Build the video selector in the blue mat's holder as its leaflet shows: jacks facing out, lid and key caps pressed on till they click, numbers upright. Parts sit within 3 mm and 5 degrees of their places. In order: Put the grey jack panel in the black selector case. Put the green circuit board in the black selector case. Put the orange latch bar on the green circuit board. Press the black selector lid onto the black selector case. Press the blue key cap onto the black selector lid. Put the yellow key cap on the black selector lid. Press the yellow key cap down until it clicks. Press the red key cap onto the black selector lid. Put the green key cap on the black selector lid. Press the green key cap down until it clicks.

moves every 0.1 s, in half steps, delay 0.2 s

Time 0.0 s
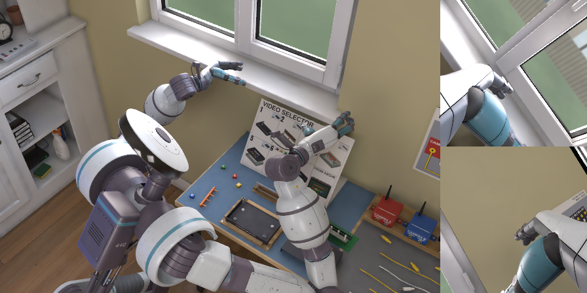C545 R579765544527525593590460484119t521486652i530630654m506630655e574852433 L511782634599517503506486401119t521513652i530370654m506370654e398863632

hold
B499498501
B497494505
B495488509
B492481514
B490475518
B487470523
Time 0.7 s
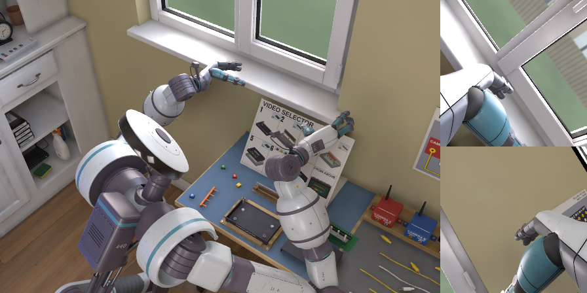C545 R578765544526525593590460486119t521486652i530630654m506630655e576852432 L510782633598517505507486401119t521513652i530370654m506370654e396863627

B486466526
B485463528
B484462529
B484461530
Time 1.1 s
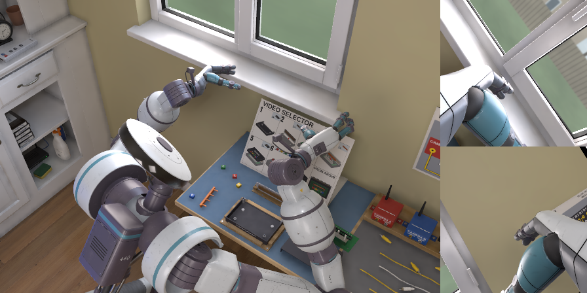C545 R577765541520525595591460492119t521486652i530630654m506630655e583852430 L503782626598517511513486402119t521513652i530370654m506370654e390863612

B484461530
B485463528
B486466526
B487469523
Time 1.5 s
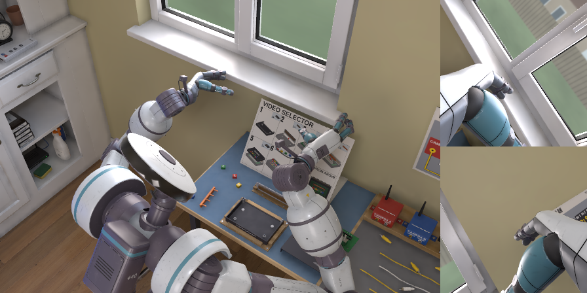C545 R576765538512525596592460499119t521486652i530630654m506630655e591852428 L495782617597517519522486403119t521513652i530370654m506370654e383863594

B489474520
B491479516
B494486511
B497492506
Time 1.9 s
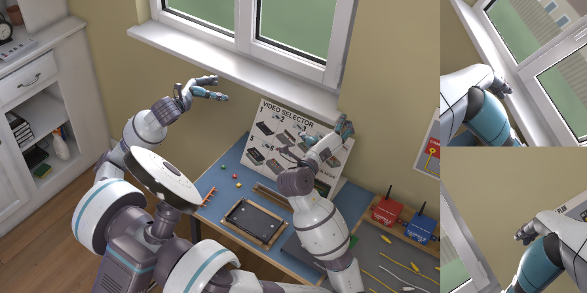C545 R576765536506525597592460505119t521486652i530630654m506630655e596852427 L490782609595517525528486405119t521513652i530370654m506370654e380863581

hold
hold
hold
hold
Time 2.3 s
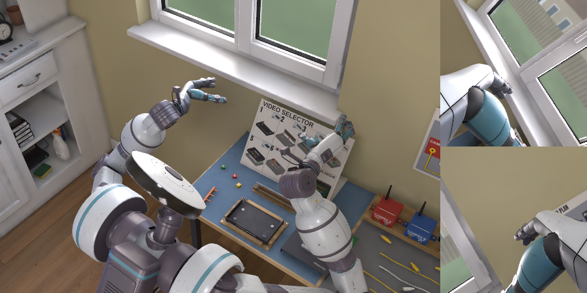C545 R576765536504525597591460506119t521486652i530630654m506630655e597852427 L489782607595517527529486405119t521513652i530370654m506370654e379863579

hold
hold
hold
hold
